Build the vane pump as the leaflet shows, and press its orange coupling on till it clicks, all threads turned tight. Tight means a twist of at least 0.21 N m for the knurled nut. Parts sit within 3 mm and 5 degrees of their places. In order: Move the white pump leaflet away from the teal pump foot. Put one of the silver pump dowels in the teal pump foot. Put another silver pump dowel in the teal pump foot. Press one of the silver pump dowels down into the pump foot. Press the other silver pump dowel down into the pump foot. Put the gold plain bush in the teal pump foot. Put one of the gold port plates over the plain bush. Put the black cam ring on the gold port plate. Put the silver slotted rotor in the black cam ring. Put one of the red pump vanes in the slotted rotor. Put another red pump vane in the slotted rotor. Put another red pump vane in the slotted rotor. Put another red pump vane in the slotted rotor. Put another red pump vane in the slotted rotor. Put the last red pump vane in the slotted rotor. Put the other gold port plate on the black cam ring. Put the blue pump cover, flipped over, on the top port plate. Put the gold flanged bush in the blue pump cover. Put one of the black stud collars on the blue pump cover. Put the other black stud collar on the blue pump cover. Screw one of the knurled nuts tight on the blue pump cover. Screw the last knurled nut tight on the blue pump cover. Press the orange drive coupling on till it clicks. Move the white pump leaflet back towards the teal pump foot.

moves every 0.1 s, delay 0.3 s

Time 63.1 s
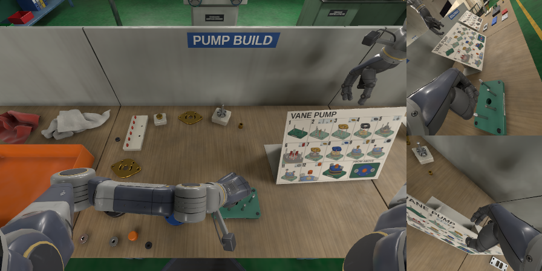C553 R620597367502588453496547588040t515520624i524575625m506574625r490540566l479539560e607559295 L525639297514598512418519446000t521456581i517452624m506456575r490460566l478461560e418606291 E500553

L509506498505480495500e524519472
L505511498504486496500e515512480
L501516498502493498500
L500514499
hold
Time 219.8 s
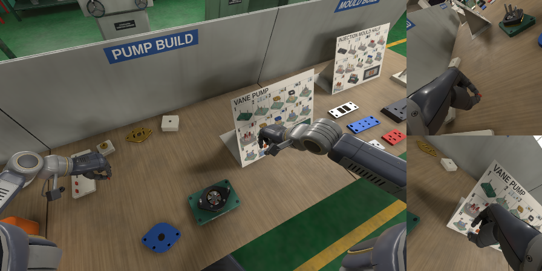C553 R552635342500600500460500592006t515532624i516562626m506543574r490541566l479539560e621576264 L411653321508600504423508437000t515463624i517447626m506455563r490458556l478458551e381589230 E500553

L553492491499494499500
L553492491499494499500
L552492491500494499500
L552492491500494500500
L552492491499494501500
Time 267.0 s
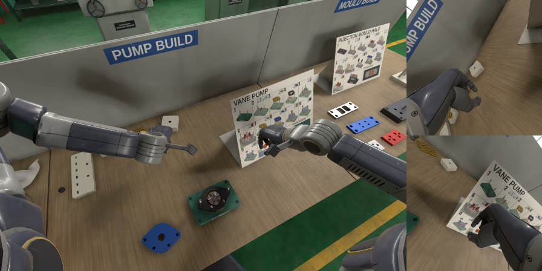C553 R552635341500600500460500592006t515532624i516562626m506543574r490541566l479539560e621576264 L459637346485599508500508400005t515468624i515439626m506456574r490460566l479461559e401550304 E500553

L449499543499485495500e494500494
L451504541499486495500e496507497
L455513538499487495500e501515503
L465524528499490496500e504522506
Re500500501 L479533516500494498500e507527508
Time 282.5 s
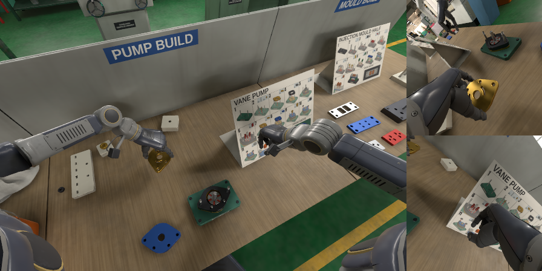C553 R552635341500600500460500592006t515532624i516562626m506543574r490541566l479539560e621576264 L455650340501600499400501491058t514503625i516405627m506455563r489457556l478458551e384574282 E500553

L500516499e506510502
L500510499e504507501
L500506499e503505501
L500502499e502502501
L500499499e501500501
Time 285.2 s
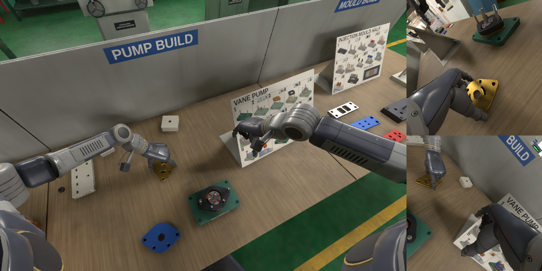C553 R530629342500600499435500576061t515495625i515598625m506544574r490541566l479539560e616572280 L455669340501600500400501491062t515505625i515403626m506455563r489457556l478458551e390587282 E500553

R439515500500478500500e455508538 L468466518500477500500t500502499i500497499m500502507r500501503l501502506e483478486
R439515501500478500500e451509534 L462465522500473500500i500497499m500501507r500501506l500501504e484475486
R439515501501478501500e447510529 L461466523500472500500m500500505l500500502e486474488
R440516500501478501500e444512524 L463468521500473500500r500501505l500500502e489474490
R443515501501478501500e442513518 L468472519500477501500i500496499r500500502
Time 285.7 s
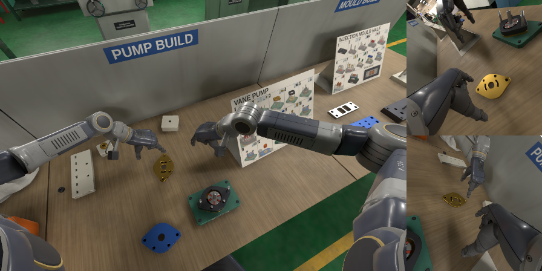C553 R499637342500600499411501546061t515495625i515599625m506544574r490541566l479539560e595576303 L445654346501600500405501468061t515505625i515403626m506457569r490459559l478460554e383577278 E500553

R447515501500480501500e441512512 L474476515500481501500t500501500m500500501r500500502l501500502
R457516500500484501500 L481482511501486500500
R468517500501488501500 L488488507501490500500
R482518500501493501500 L495493503500495501500l500501501
R494516499501497500500 L500497500
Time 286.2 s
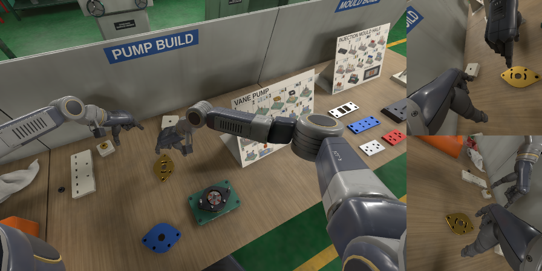C553 R464647342500600499400500503061t515495625i515599625m506544574r490541566l479539560e564582315 L425637358500600500432500427064t515507624i515400626m506457574r490460566l478460558e377562272 E500553

R501509499
Ll501500500
hold
hold
R499507497
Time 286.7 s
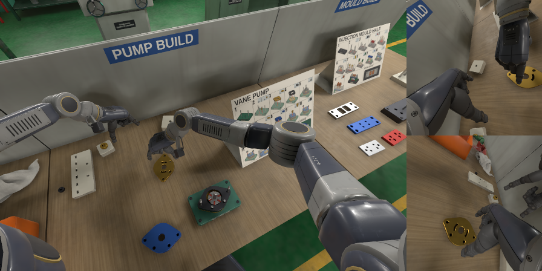C553 R457655342500600500400500493061t515495625i515599625m506544574r490541566l479539560e551587314 L422635359500600500437500422064t515508624i515400625m506457574r490460566l478461559e377559272 E500553

R498515496500499501500
R498520495
R497522495e489509495
R498520496500499500500e489507496
R500517497
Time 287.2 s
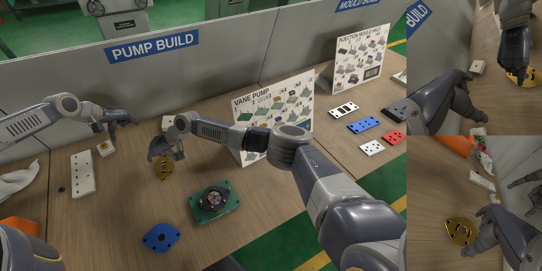C553 R456659341499600500400499492061t515495625i515599625m506544574r490541566l479539560e550589313 L422635359500600500437500422064t515508624i515400625m506457574r490460566l479461559e377559272 E500553

R500513498
R501510499
R501506498
hold
hold
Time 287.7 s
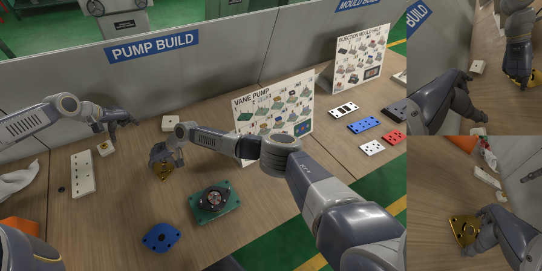C553 R455669340499600500400499491062t515494625i515599625m506544574r490541566l479539560e546593310 L422634359500600500437500422064t515508624i515400625m506457574r490460566l479461559e377559272 E500553

Rt501500500i501495500
hold
Ri500494500
Ri500492500
Ri500492501
Rt500503501i500496501
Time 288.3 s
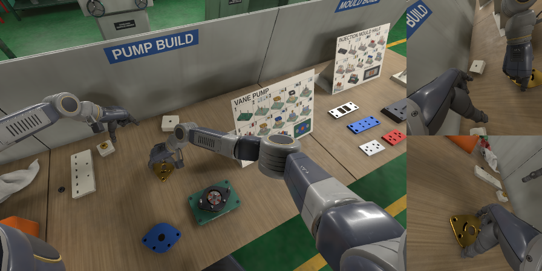C553 R455670340499600500400499491063t515493624i515597625m506544574r490541566l479539560e545594309 L422635359500600500437500422064t515508624i515400625m506457574r490460566l479461559e377559272 E500553

Rt501514502i501487501m500500498r500500499l500500499
Rt501524503i501477501m500500497r500500497l500500497
Rt501530502i502469499m500500497
Rm500500497r500500497l501500497
Rm500500497r500500497
Rm500500497l501501498
Rm500500497r500500497l500500498
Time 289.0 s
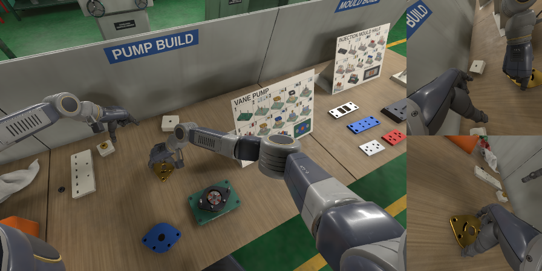C553 R455670340499600500400499491059t514495625i515593625m506544572r490540564l479540557e545594310 L422634359500600500437500422064t515508624i515400625m506457574r490460566l479461559e377559272 E500553

hold
Rm500500497r499500497l500500498
hold
Rm500500497r500501498l500501498
hold
hold
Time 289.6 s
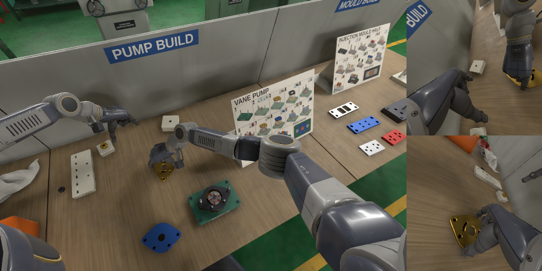C553 R455669340499600500400499491059t514495625i515593625m506544566r490540559l479540553e545594310 L422634359500600500437500422064t515508624i515400625m506457574r490460566l479461559e377559272 E500553

R502500499t501515502i501485501
R502498500t500499500i500499500m500500501r500499500l500500501
Rt500498500i500501500
Rt500498500i500502500
R502499499
R503501499
Rt500501500
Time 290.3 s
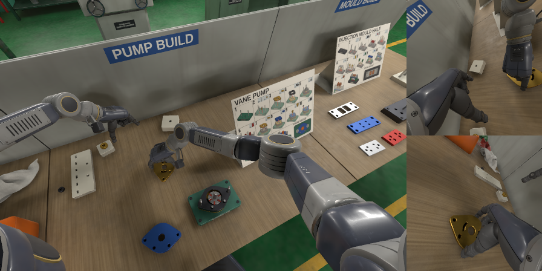C553 R455669340499600500400499491062t515492624i515595625m506544564r491540557l478541552e545594309 L422635359500600500437500422064t515508624i515400625m506457574r490460566l479461559e377559272 E500553

hold
hold
hold
Rt500506500i500497500m500500510r500500509l501498507
hold
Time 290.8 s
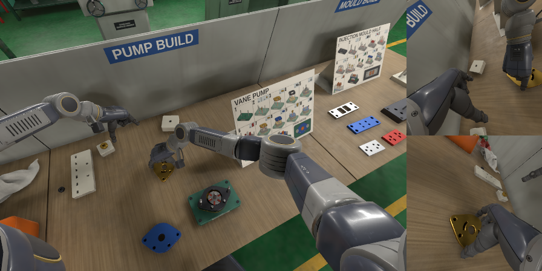C553 R455670340499600500400499491063t514492624i515597625m506544564r491540557l478541552e545594309 L422634359500600500437500422064t515508624i515400625m506457574r490460566l479461559e377559272 E500553

Rt500506500i500498501
hold
Rt501511502i501486502m500500499r499500499
Rt501521502i501475501m500500497r500500497l500500498
Rt501530501i502467499r500500497
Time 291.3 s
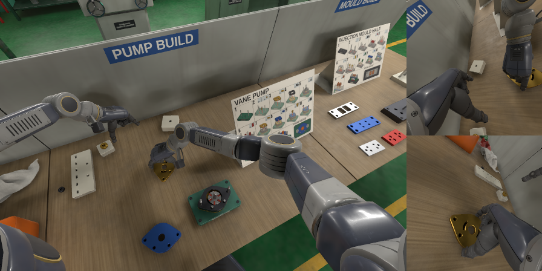C553 R455670340499600500400499491060t514495624i515597625m506544574r491540566l479539559e545594309 L422634359500600500437500422064t515508624i515400625m506457574r490460566l479461559e377559272 E500553

Ri502469499m500500497r500500497l501500497
Rm500500497r500500497
Rm500500497r500500497l501501497 L501499499
Rm500500497r500500497
hold
Rm500500497r500501497l500500498
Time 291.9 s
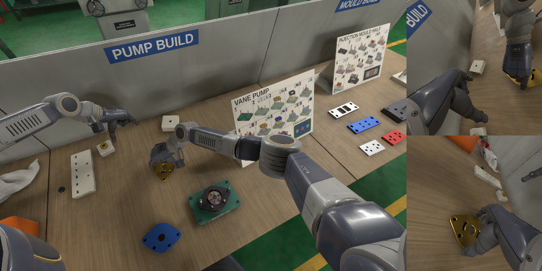C553 R455669340499600500400499491058t515497624i515594625m506544570r490540562l479539556e545594309 L422634359500600500437500422064t515508624i515400625m506457574r490460566l479461559e377559272 E500553

hold
Rm500500497l500501498
hold
Rm500501498r499501499l500501499
hold
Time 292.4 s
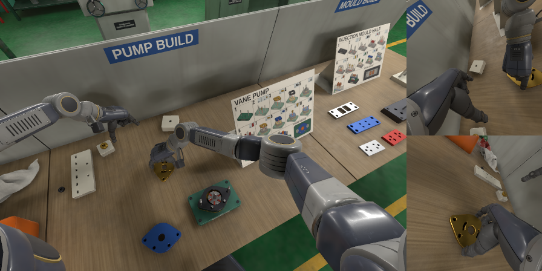C553 R455669340499600500400499492058t515497624i515594625m506544565r491541557l479540552e545594309 L422634359500600500437500422064t515508624i515400625m506457574r490460566l479461559e377559272 E500553

hold
R501500498r500502499l500501499
R501499498
R501498498
R501496499
R501494499
R501492499
R501490499
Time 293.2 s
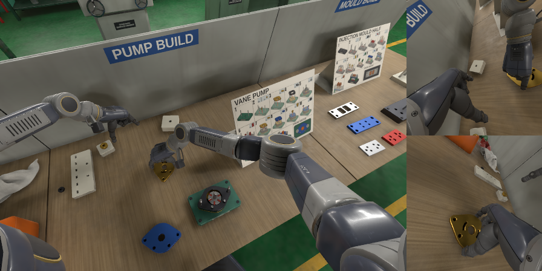C553 R455669340499600500400499492058t514497624i515594625m506545563r490543556l478542550e546594309 L422634359500600500437500422064t515508624i515400625m506457574r490460566l479461559e377559272 E500553

R501489499
R501487499
R501487499
R500489499
R500492498
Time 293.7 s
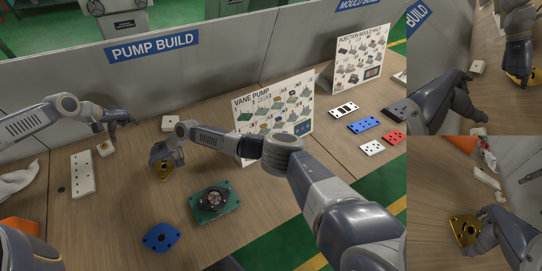C553 R456666340499600500400499491058t514496624i516594625m506545563r490543556l478542550e547593310 L422634359500600500437500422064t515508624i515400625m506457574r490460566l479461559e377559272 E500553

R501494498t503530500
hold
hold
R501498499
hold
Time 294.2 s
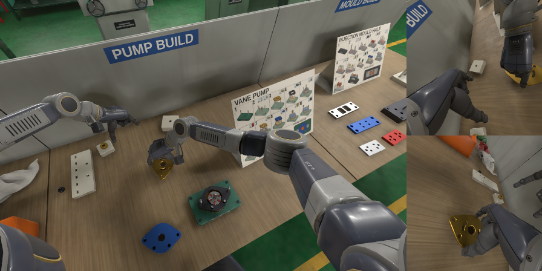C553 R455662340499600500400499491058t515496624i516594625m506545563r490543556l478542550e548591311 L422634359500600500437500422064t515508624i515400625m506457574r490460566l479461559e377559272 E500553

R503497497500502500500e503497502
R506495495500504500500e509496502
R509493493500505501500t500530500e515497501
R512492491500506501500e518497501
R514491490500509500500e521495502
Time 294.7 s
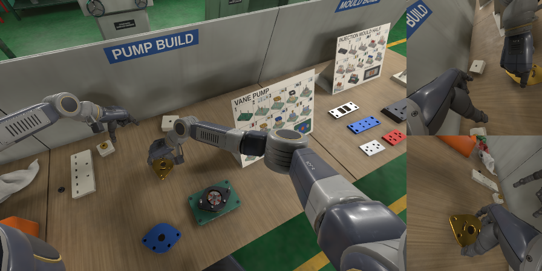C553 R456662340499600500400499493058t516497624i515594625m506545563r490543556l478542550e549591311 L422634359500600500437500422064t515508624i515400625m506457574r490460566l479461559e377559272 E500553

R516490489500510500500e523492502
R519488487500511500500
R521487485499513500500
R522487483499515500500
R524486482499516500500
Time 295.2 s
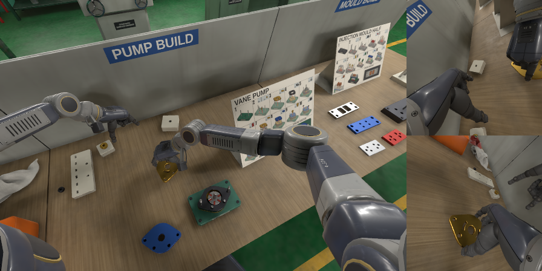C553 R462659336499600500400499507058t515497624i516594625m506545563r490543556l478542550e560588312 L422634359500600500437500422064t515508624i515400625m506457574r490460566l479461559e377559272 E500553

R524486482499515500500
R524487482500515499500
R524486483500516499500
R524486483499516500500
R524486482499515500500
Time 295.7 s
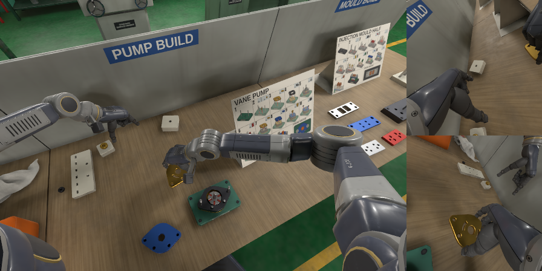C553 R473653328499600500405499531058t515497624i515594625m506545563r490543556l478542550e576586309 L422635359500600500437500422064t515508624i515400625m506457574r490460566l479461559e377559272 E500553

R524486482500515500500
R524486483500516500500e516509482
R524486483500516500500
R524487483499515499500
R523487483499515499500
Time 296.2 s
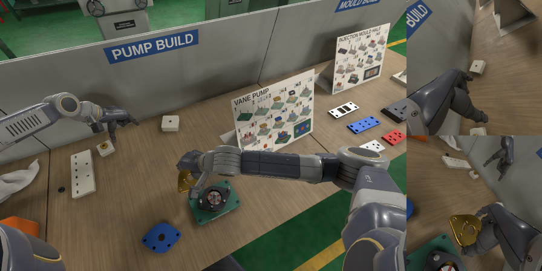C553 R488646318498600500420499560058t515497624i516594625m506545563r490543556l478542550e589593298 L422635359500600500437500422064t515508624i515400625m506457574r490460566l479461559e377559272 E500553

R522488484500514499500
R520489486500512499500
R517492487499510500500
R515495488499509500500
R511502491500507499500
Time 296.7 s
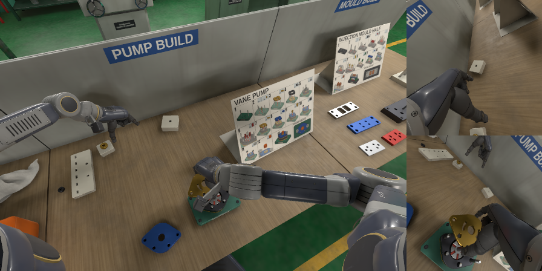C553 R500639310498600500441499581058t515497624i515594625m506545563r490543556l478542550e596598288 L422634359500600500437500422064t515508624i515400625m506457574r490460566l479461559e377559272 E500553

R507509494500504499500
R504510497500502500500
R502507498500501500500
R501503498
hold
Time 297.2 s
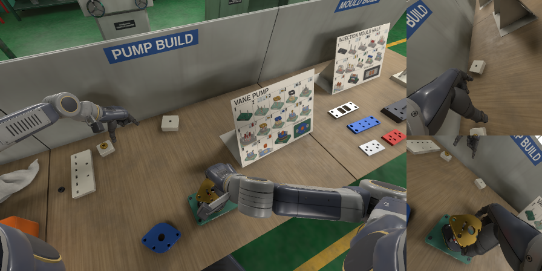C553 R507640305499600500454500589058t515497624i516594625m506545563r490543556l478542550e599600282 L422634359500600500437500422064t515508624i515400625m506457574r490460566l479461559e377559272 E500553

R500499499
hold
hold
R501500499500501500500
R502502499500502501500
R502502498
